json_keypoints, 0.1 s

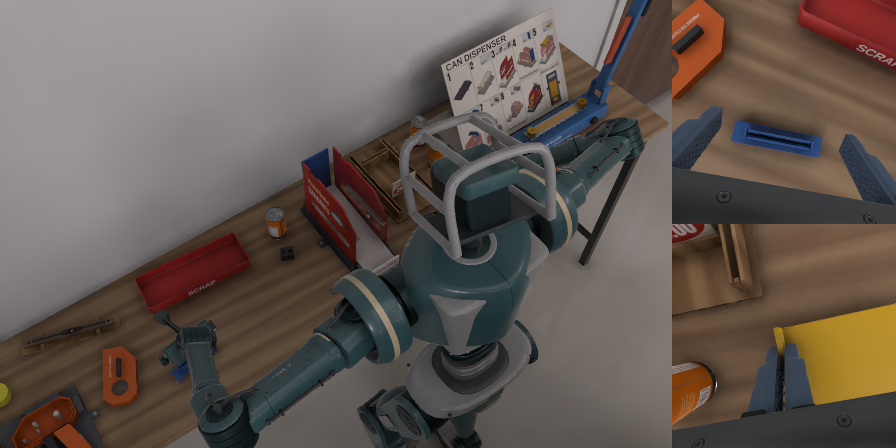R 340 -314 56, 40 1 -91, 2 -100 0, 4. L 375 514 110, 51 7 -86, 12 -99 -1, 110. Base. Camera -443 569 1582, 50 -30 -82, -56 -83 -4
{"right": {"points": [291.0, -315.0, 166.2, 339.4, -301.7, 56.5, 339.9, -325.8, 56.4]}, "left": {"points": [313.2, 505.9, 212.4, 382.5, 449.9, 109.1, 366.7, 578.9, 110.3]}, "base": [0.0, 0.0, 0.000]}

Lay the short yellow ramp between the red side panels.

{"right": {"points": [313.5, -312.0, 220.4, 360.1, -295.9, 110.6, 362.3, -315.7, 110.4]}, "left": {"points": [313.4, 506.0, 212.4, 382.7, 450.1, 109.0, 366.9, 579.1, 110.3]}, "base": [-0.1, 0.0, 0.000]}
